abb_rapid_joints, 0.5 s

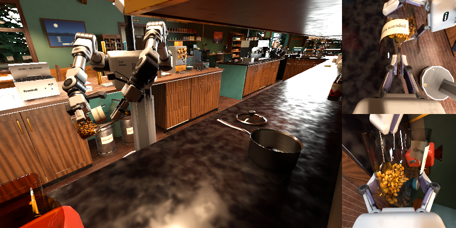R joints 117 -17 65 115 -24 -15, 818 25 175, 70 52 -50, 55 6 83, 88. L joints 123 -2 64 50 -47 91, 759 108 194, 31 -55 -77, -86 -50 1, 7. Torso joints 735. Camera 1312 348 434, -92 -5 -39, -5 100 -2
T_ROB_R: MoveAbsJ [116.9,-17.5,65.5,115.0,-24.4,-14.6], vmax, fine, tool0;
T_ROB_R: g_MoveTo 88.4;
T_ROB_L: MoveAbsJ [122.8,-2.2,64.4,49.8,-46.9,90.8], vmax, fine, tool0;
T_ROB_L: g_MoveTo 6.9;
Set_torso [735.4];

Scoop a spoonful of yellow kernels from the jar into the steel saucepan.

T_ROB_R: MoveAbsJ [117.0,-17.5,65.6,115.0,-24.5,-14.6], vmax, fine, tool0;
T_ROB_R: g_MoveTo 78.0;
T_ROB_L: MoveAbsJ [122.3,1.6,71.9,72.2,-46.8,67.2], vmax, fine, tool0;
T_ROB_L: g_MoveTo 0.0;
